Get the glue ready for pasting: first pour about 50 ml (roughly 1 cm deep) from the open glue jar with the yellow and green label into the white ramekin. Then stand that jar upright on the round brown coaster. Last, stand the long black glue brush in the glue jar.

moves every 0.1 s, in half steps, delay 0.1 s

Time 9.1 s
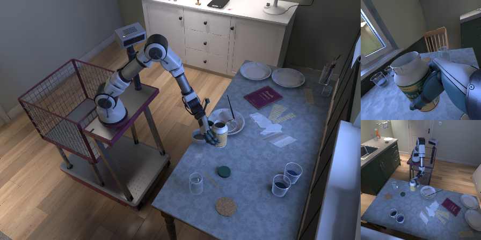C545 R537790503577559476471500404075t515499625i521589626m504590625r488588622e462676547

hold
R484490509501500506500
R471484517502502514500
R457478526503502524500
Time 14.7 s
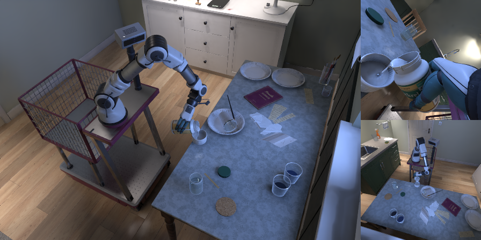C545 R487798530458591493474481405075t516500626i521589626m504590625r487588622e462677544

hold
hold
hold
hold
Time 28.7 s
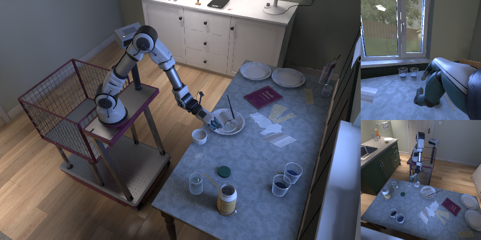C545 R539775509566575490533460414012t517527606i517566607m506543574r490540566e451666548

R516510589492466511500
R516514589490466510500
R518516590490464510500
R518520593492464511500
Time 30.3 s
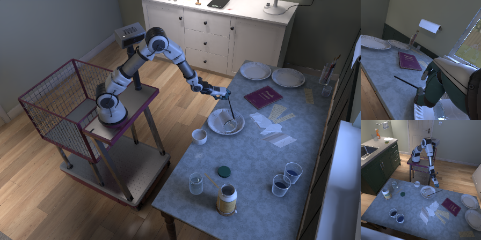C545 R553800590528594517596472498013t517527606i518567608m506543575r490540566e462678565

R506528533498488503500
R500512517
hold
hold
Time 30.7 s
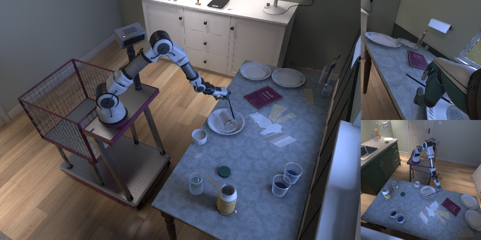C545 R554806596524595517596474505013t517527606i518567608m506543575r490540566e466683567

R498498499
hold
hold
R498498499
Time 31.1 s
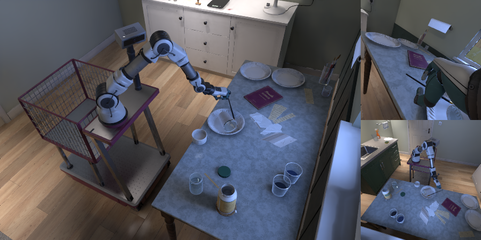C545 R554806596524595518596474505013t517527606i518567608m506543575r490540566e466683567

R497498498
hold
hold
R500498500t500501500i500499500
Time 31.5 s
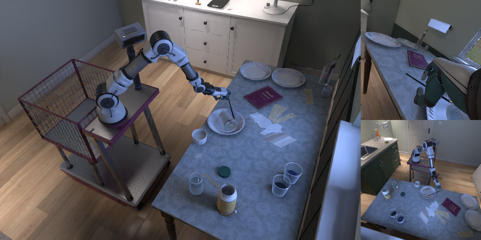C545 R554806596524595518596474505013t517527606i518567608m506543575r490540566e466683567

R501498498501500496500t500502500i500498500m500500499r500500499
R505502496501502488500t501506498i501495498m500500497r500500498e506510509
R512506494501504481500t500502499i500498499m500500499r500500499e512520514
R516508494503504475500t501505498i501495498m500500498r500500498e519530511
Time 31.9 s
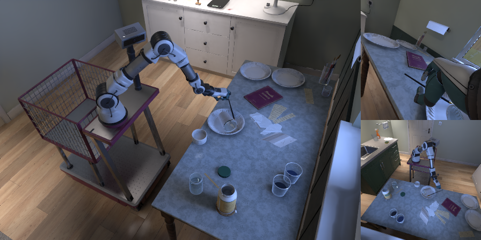C545 R555807595530594518595469504008t518531605i518564607m506543573r490540565e467684568

R517510490503504471500t500498501i500500501m500500502r500500501
R520512489503504468500i500501502
R521516490503504468500i499503502
R521516495503504471500
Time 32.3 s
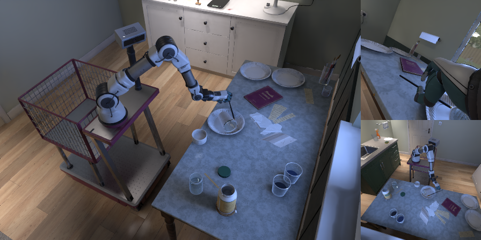C545 R561810593553583519584446500008t518530606i518564608m506543574r490540566e474695570

R518518498502504477500
R516520501501504484500
R515518503501502488500
R509514504501502491500
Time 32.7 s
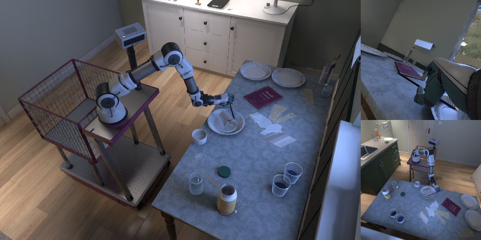C545 R566814593564575518577436498009t518530606i518565608m506543574r490540566e479705572

R505506503
hold
hold
hold
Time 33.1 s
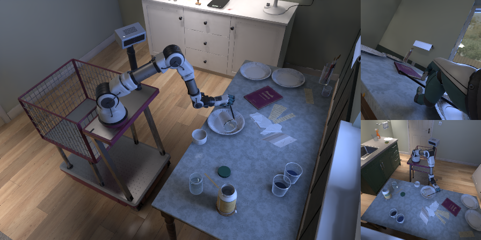C545 R566815593565574518575434497009t518530606i518565608m506543574r490540566e480707573

hold
hold
hold
hold
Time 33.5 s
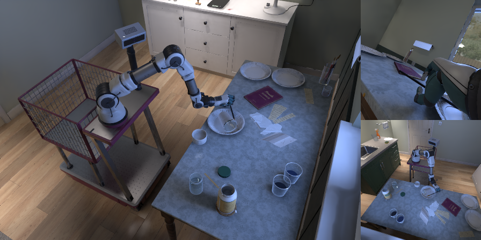C545 R566815593565574518575434497009t518530606i518565608m506543574r490540566e480707573

R497496500498500499500
R497496500500498497500t500504501i501495500
hold
R497498500500500500500t500504500i501495499
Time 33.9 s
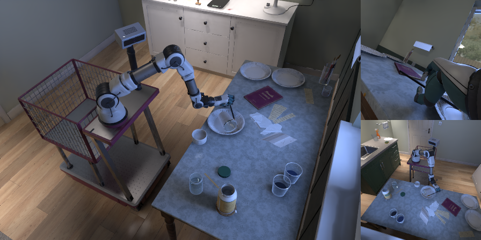C545 R566815593566573519575434497007t518531606i518563608m506543574r490540566e480707573

Ri500495500
Rt500502500i500495500
Ri500495500
Rt500502500i501495500
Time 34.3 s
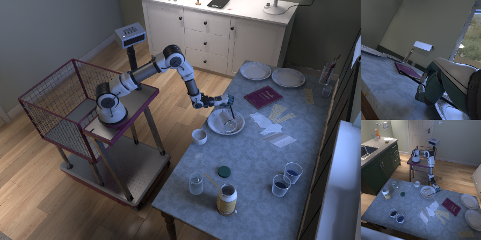C545 R566815593566573518575434497000t518535607i519556608m506543574r490540566e480707573

Rt500503500i501495500
Rt500503500
Rt500501499i500498499m500500499
Rt500502497i500498497m500500497r500500497
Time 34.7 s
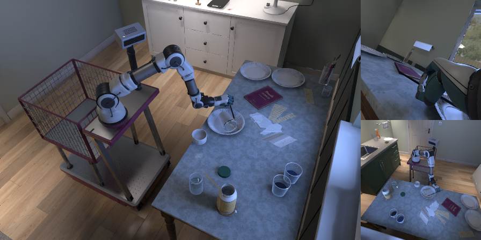C545 R566815593566573518575434497000t518536607i519553609m506543574r490540566e480707573

hold
Rt501504498i501496498m500500497
Rm500500497r500500497
Rm500500497
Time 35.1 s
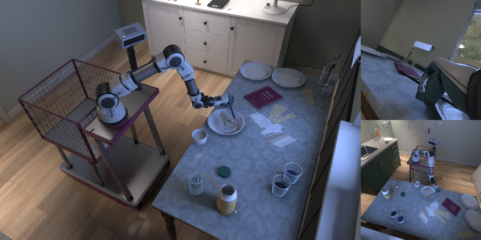C545 R566815593566573518575434497000t518536606i519553608m506543570r490540562e480707573

R498496499t500504499m500500497r500501497
R500488497504500501500
R499478494509500501500
R499464492516500501500m500501498r500501499
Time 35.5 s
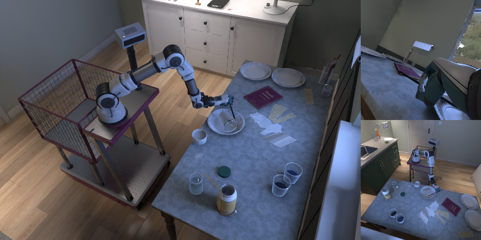C545 R566813593565573521575434495000t518536606i519553608m506543568r490541560e479706571

R499454487522500500500
R500438483528500502500
R500424478532500503500
R502410477535500502500
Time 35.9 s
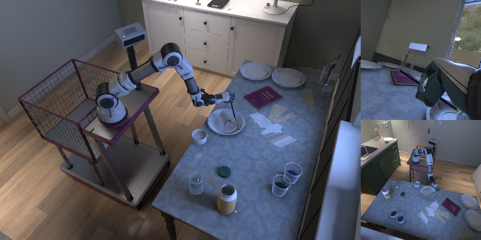C545 R566803591564569533576437484000t518536606i519553608m506544566r490542559e478700565

R501404474534498504500
R501402471532498503500
R501402471529500503500
R501400471528500502500e456444462
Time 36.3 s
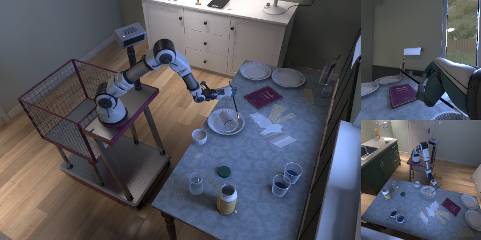C545 R567779584562560551578446468000t518536606i519553608m506544566r490542559e468683550

R501404474526500501500
R501406474526500501500
R500416476523498502500
R500436483518498503500
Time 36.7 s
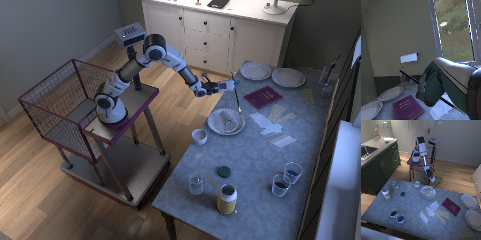C545 R568760579561550561579454459000t518536606i519553608m506544566r490542559e459673542

R501454488512500501500
R499476494
hold
R498498503500500500500
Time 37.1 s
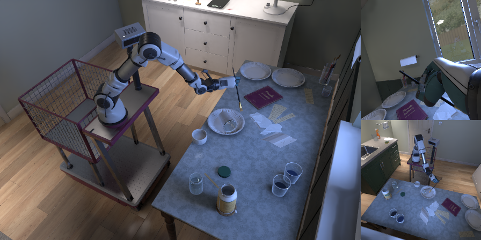C545 R568754577561547564579457456000t518536606i519553608m506544566r490542559e456671540

hold
hold
hold
hold
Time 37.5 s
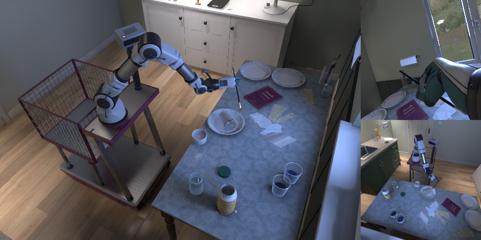C545 R568754578561547564579457456000t518536606i519553608m506544566r490542559e456671540

hold
hold
R496494485503504500500
R491490464507510497500
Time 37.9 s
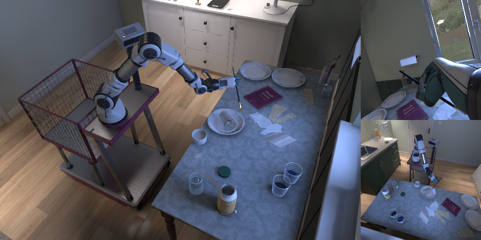C545 R568754576562546564578457455000t518536606i519553608m506544566r490542559e456670540

R484484440509518494500
R482478421510524492500
R479476407512528494500
R478476402513530492500
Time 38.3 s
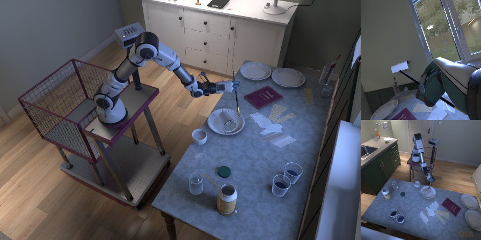C545 R565750562572540557570458442000t518536606i519553608m506544566r490542559e453669538

R479476405513528492500
R479474405513528492500
R479476405513530492500e484490491
R480476406513530492500
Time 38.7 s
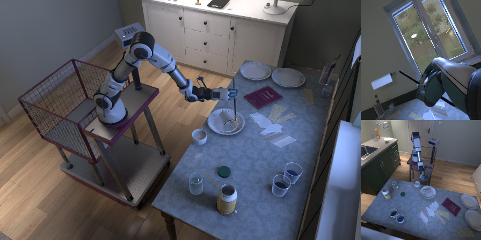C545 R561745537586529542550462422000t518536606i519553608m506544566r490542559e448665533

R479474405513530492500
R480476406513528492500
R480476403513528492500
R480476403513530492500
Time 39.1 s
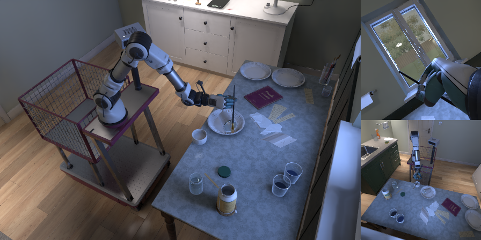C545 R557740518594521527532467411000t518536606i519553608m506544566r490542559e445664531

R480478406512528494500
R481480404512526494500
R481482404512526494500
R481482404512524494500
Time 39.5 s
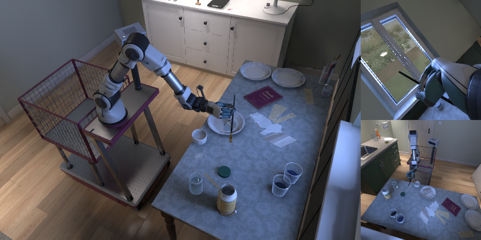C545 R553736495599515508512475404000t517536606i519553608m506544566r490542559e443663527

R480484406509522494500
R479486400509522494500
R481486404509522494500
R481488404508522496500
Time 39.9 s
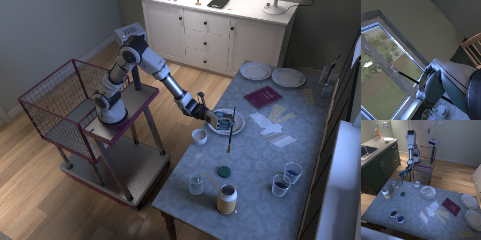C545 R549733470599509491492484402000t517536606i519553608m506544566r490542559e441663521

R481488404508520496500
R481488401509520494500
R479488400509520494500
R483488403511520495500
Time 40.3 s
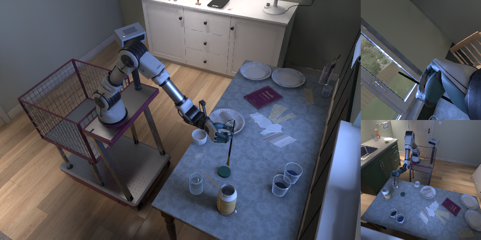C545 R546731450597507478479490403000t517536606i519553608m506544566r490542559e441665516

R483488403511520495500
R481488404508520496500
R482488407508520496500
R484488418508518496500
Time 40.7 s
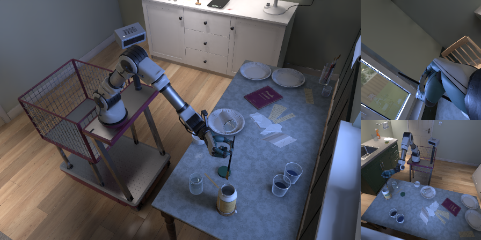C545 R542729428593506465465498406000t517536606i519553608m506544566r490542559e441668510

R487490438505514496500
R491492460502510497500
R495494482
R498496496
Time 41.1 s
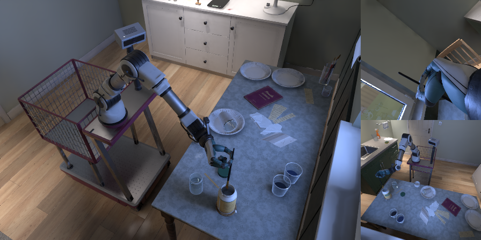C545 R540728415590505456456502410000t517536606i519553608m506544566r490542559e443671506

hold
R499496504
hold
hold
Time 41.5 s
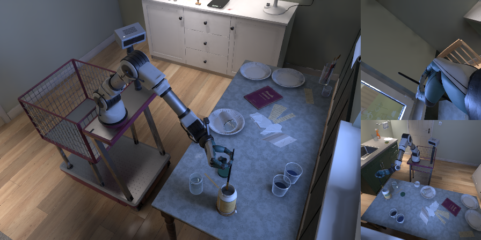C545 R540728414590505456456502410000t517536606i519553608m506544566r490542559e443671506

hold
R501494506
hold
hold
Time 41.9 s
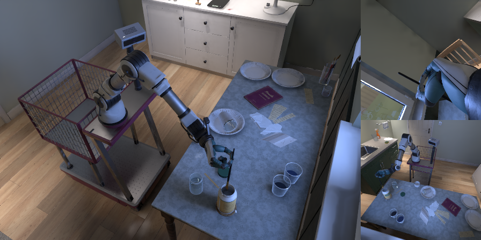C545 R540728415590505456456502410000t517536606i519553608m506544566r490542559e443671506

hold
R498512503506500499500
R499532502512502496500
R500552500511502498500
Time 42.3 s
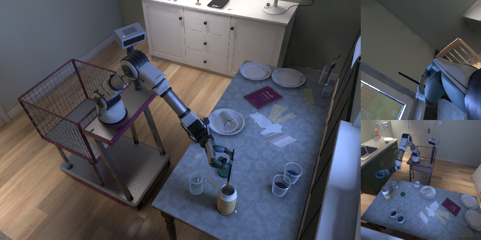C545 R540731415590506456456507411000t517536606i519553608m506544566r490542559e443672505

R502566501507500500500
R504574501505500503500
R508578499504500508500
R511574498506500512500
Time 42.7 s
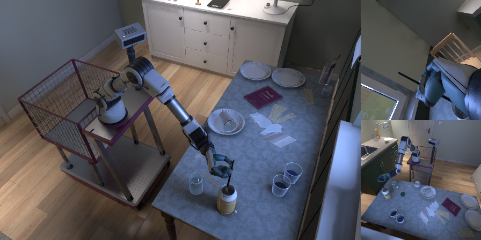C545 R541748414589510456455510411000t517536606i519553608m506544566r490542559e449679501

R512574496507500515500
R512572496507500515500
R512570496507500515500
R509556497505500511500
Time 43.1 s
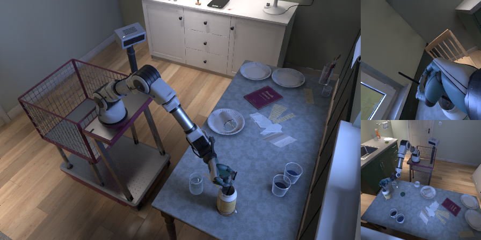C545 R543763413588521457454510411000t517536606i519553608m506544566r490542559e453685498

R507544500504500508500
R504530501504500505500
R504518501502500504500
R502508501
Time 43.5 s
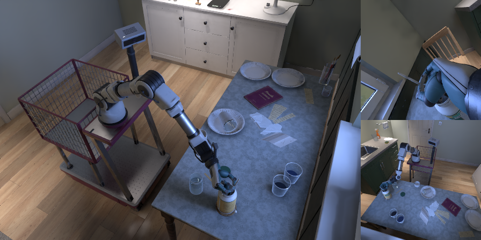C545 R545773412587527458454510412000t517536606i519553608m506544566r490542559e457691496

hold
hold
hold
hold
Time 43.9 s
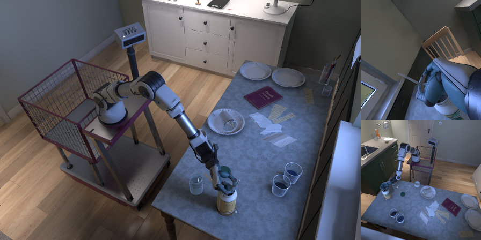C545 R545774412586527458454510412000t517536606i519553608m506544566r490542559e458692496

R499496502
hold
hold
hold
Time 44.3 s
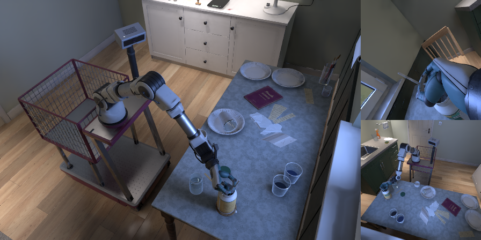C545 R545774412586527458454510412000t517536606i519553608m506544566r490542559e458692496

Rt501502500i500498499
Rt501500500i500499500
Rt500498500i500502500
Rt500496500i500504500
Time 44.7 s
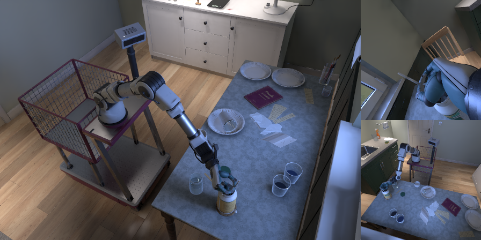C545 R545774412586527458454510412000t518536607i519553609m506544566r490542559e458692496

Rt500491500i499514499m500500502r500499502
Rt499489500i498514499m500499505r500499504
Rt499494501i498510499m500500506r500499505
Rt500498500m500500505r500499505
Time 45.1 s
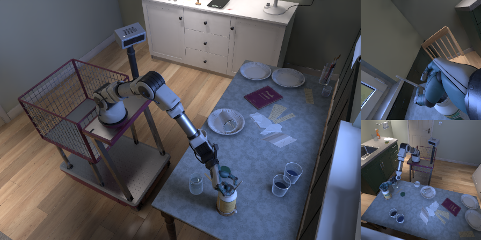C545 R545774412586527458454510412015t517525607i518567608m506544570r490541562e458692496

Rm500500504
Rt500501499
R491492506t498489502i498512502
R478486514t496484509i498514508
